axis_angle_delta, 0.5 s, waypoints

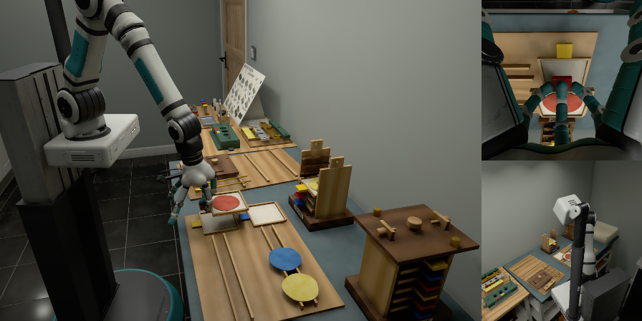R 474 -200 85, 15 4 -99, 60 79 12, 87, tips 0 -124 123, 111 -36 130, 15 17 146, 4 -6 133, -20 -9 146. Base. Camera 619 -1053 647, -4 90 -44, 100 4 -1

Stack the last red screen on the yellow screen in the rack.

position: 18.4 2.9 6.1; rotation: 0.64 -0.72 0.29 0.2; gripper: 7.2; thumb: 0.0 0.0 0.0; index: 0.0 0.0 0.0; middle: -1.1 -1.1 -0.8; ring: -0.2 0.2 0.3; little: 1.3 0.8 -0.7
base: 0.0 0.0 0.0
